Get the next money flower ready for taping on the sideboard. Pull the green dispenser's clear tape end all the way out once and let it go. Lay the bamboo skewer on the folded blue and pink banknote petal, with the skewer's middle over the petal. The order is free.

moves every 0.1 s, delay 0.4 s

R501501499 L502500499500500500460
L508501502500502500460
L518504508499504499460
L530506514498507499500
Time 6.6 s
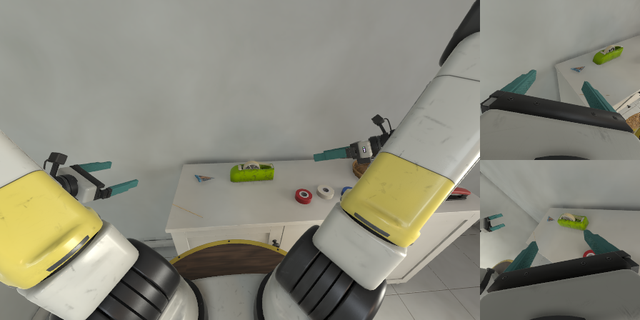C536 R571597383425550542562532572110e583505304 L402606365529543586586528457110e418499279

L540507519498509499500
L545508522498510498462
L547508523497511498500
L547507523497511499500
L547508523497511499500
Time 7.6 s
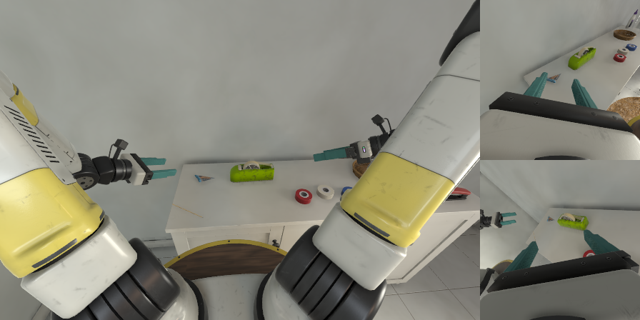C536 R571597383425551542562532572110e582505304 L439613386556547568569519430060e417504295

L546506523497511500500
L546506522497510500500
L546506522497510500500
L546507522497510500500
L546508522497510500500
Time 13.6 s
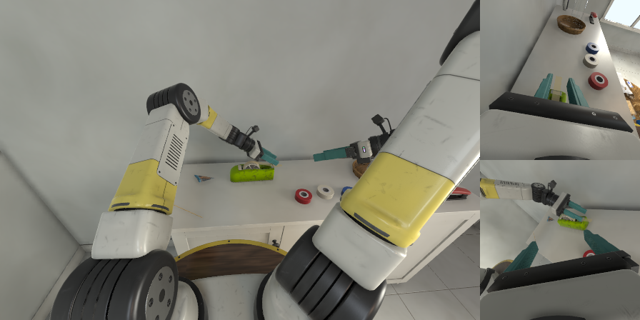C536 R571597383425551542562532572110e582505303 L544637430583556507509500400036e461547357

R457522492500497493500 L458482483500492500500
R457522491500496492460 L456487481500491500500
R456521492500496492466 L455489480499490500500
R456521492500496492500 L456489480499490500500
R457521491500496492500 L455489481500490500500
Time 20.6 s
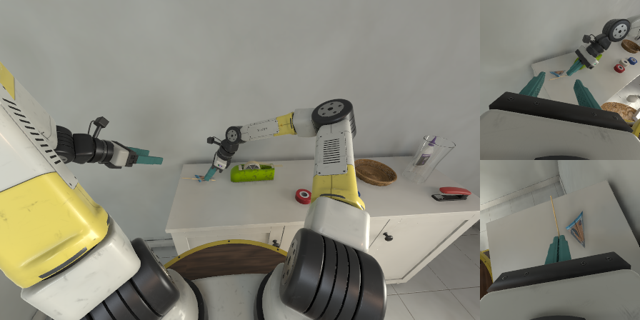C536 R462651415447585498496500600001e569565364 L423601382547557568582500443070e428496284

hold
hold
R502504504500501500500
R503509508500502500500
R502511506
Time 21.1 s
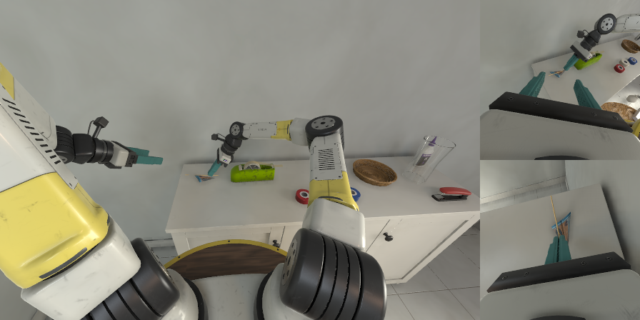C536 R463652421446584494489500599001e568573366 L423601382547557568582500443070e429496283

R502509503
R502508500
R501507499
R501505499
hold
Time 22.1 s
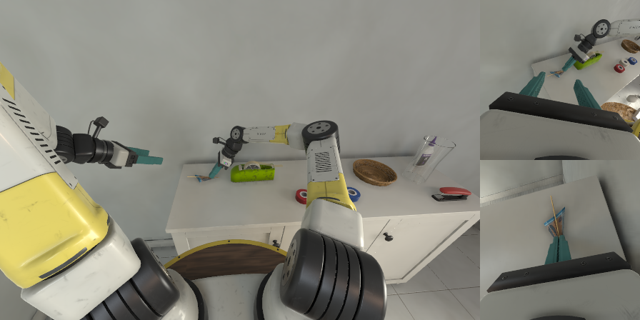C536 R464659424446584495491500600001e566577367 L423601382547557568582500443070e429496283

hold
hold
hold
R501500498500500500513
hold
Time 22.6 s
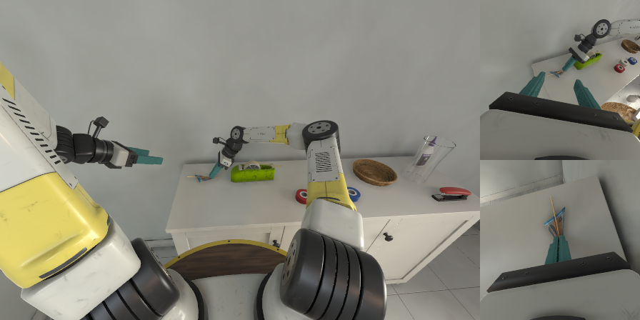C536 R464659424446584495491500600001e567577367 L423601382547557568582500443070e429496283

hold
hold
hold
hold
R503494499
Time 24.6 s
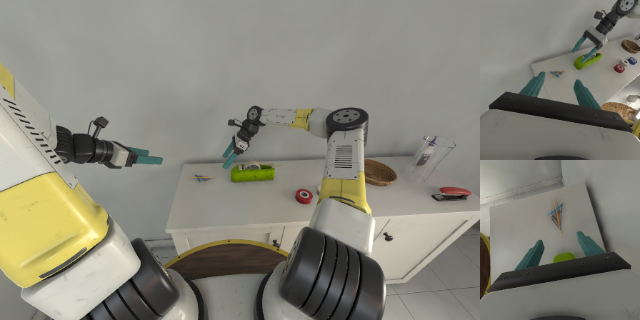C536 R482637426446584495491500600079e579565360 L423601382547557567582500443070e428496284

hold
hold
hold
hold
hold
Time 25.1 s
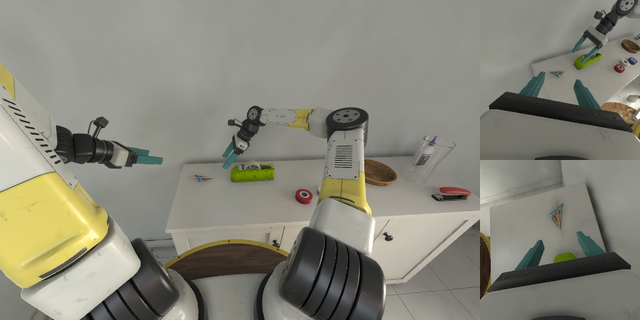C536 R481637426446584495491500600079e579565360 L423601382547557568582500443070e428496284

hold
hold
hold
hold
hold
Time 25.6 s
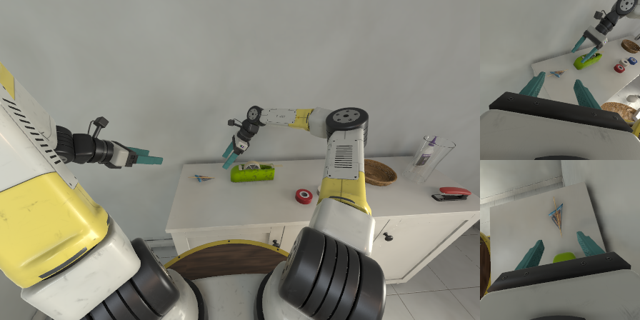C536 R481637426446584495491500600079e579565360 L423601382547557568582500443070e428496284

hold
hold
hold
hold
hold
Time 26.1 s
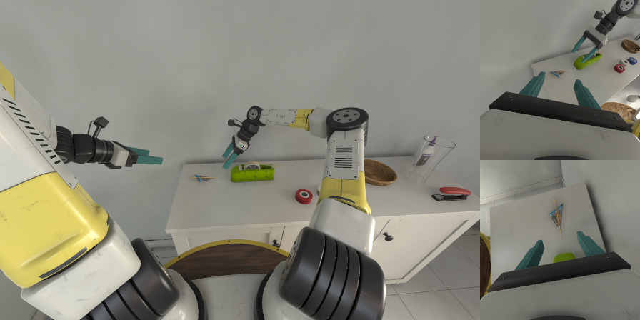C536 R481637426446584495491500600079e579565360 L423601382547557568582500443070e428496284

done
